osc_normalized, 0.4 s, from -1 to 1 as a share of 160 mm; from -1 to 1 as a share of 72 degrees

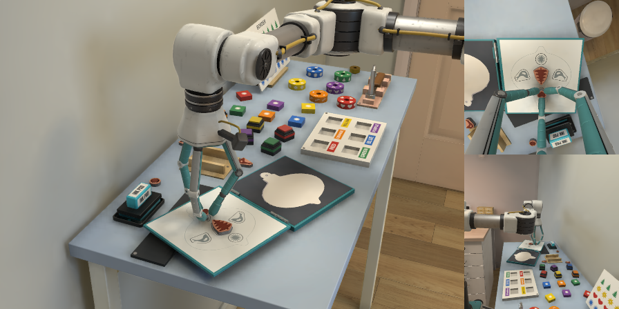R 564 140 40, 1 0 -100, 78 63 1, 13, tips 0 -12 199, 10 6 199, -12 7 200. Base. Camera 169 902 648, 36 -79 -50, -91 -41 0

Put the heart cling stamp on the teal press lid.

[-0.004, -0.006, -0.024, -0.006, -0.002, 0.007, 1.00, 0.000, -0.011, 0.002, 0.000, 0.000, 0.000, 0.000, 0.000, 0.000, 0.000, 0.000, 0.000]
